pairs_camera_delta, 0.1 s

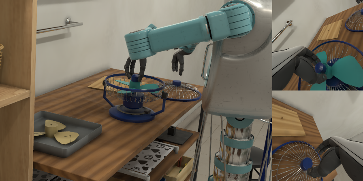R 207 -98 2265, -8 96 28, -29 -30 91, 60, tips 15 9 124, 21 84 125, 4 84 125. L -3 -56 1882, -8 96 27, 60 27 -75, 40, tips 15 -20 124, 21 -74 126, 4 -75 125. Base. Camera 642, 9 -96 -28

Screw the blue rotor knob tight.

R: position x=+0 y=+0 z=+0 grip=+1 thumb thumb_x=+0 thumb_y=-1 thumb_z=+0 index index_x=+0 index_y=+0 index_z=+0 middle middle_x=+0 middle_y=+0 middle_z=+0 | L: position x=-1 y=-1 z=+1 rotation rx=+2.6 ry=-28.2 rz=-7.7 grip=+1 thumb thumb_x=+0 thumb_y=+0 thumb_z=+0 index index_x=+0 index_y=+0 index_z=+0 middle middle_x=+0 middle_y=+0 middle_z=+0
